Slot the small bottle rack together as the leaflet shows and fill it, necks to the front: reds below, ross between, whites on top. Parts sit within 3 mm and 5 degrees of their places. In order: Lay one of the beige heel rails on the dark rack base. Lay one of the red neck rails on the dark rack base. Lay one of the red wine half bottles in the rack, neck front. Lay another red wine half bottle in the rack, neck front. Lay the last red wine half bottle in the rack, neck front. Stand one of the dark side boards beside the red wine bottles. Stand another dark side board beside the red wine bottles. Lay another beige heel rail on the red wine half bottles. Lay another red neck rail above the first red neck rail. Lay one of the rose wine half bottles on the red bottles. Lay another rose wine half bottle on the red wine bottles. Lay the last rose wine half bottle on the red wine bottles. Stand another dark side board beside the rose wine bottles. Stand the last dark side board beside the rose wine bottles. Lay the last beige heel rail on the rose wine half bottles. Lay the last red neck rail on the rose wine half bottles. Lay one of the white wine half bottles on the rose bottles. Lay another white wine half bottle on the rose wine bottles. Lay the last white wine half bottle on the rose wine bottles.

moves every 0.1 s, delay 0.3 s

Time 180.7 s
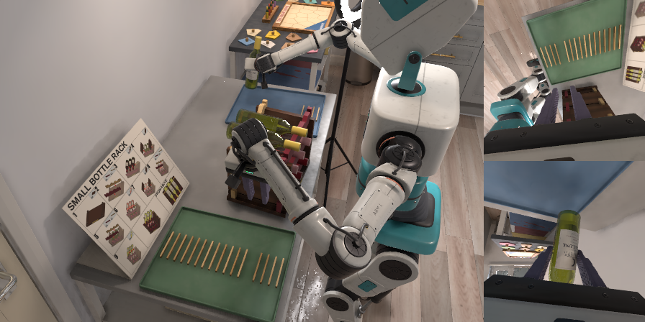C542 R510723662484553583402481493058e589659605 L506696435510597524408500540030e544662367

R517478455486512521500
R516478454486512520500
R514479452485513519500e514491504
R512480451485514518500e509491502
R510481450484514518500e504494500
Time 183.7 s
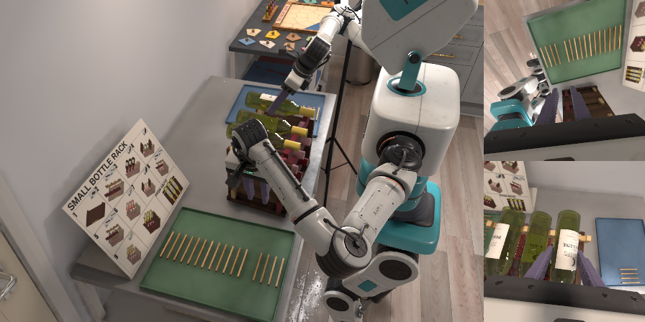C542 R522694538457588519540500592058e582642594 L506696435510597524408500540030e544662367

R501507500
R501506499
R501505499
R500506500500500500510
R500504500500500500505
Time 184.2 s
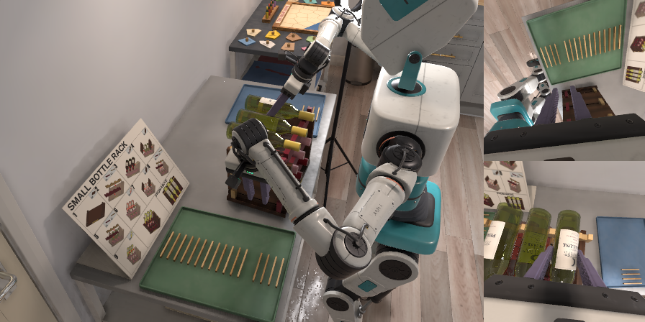C542 R522699539457588519540500592058e581644594 L506696435510597524408500540030e544662367

hold
hold
hold
hold
hold
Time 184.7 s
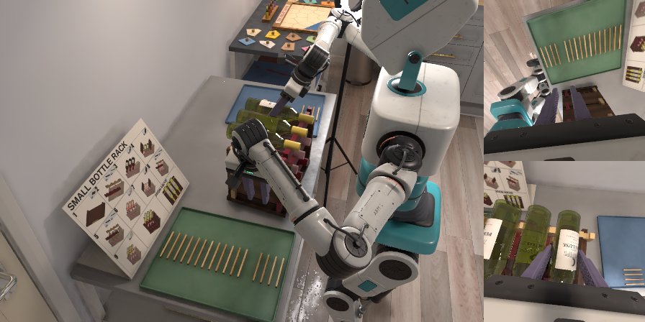C542 R522701539457588519540500592068e581645595 L506696435510597524408500540030e544662367

hold
hold
hold
R500501501
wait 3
R501494499
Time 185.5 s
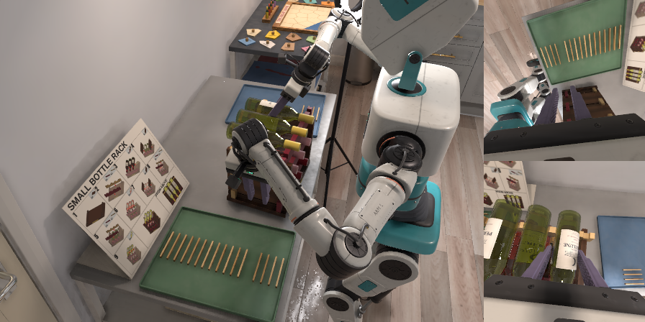C542 R522701539457588519540500592063e581645595 L506696435510597524408500540030e544662367

R502488499
R504480499
R506473500
R512467510
R518466521
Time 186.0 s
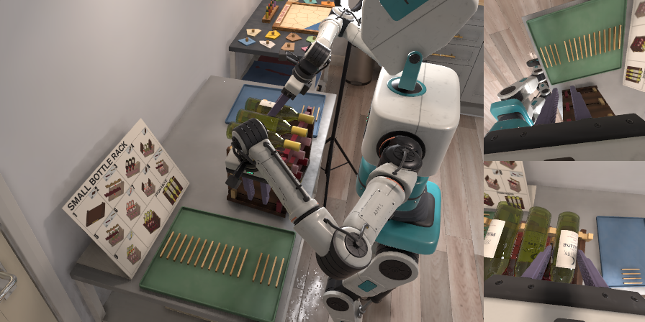C542 R523697538457588519540500592063e581644595 L506696435510597524408500540030e544662367

R522469529
R523474531
R520480527
R516485522
R510489515e519494508
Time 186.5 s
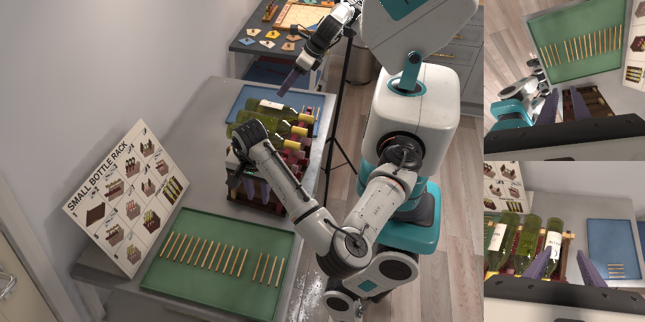C542 R530682546456588519540500592063e591638600 L506696435510597524408500540030e544662367

R506493510e515493505
R503497505e507496502
hold
R500500500
hold
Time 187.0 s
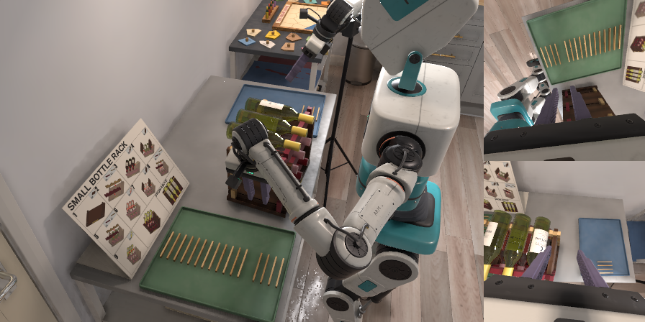C542 R538674557456588519540500592063e603636607 L506696435510597524408500540030e544662367

hold
hold
hold
hold
hold
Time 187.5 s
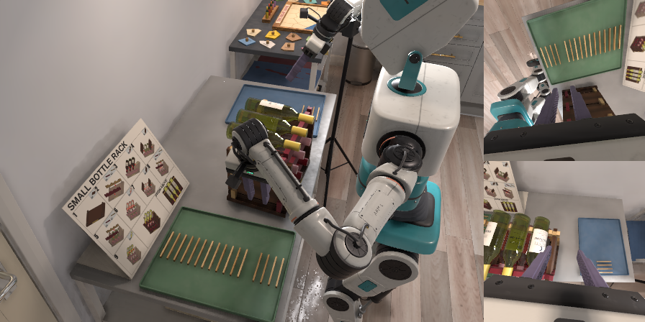C542 R539674557457588519540500592063e604636607 L506696435510597524408500540030e544662366

hold
hold
hold
hold
hold
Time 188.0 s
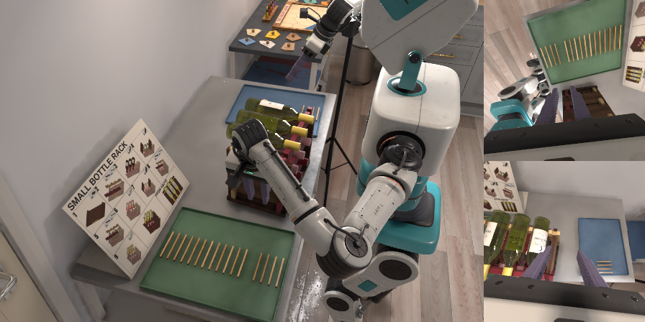C542 R539674557457588519540500592063e604636607 L506696435510597524408500540030e544662366

done
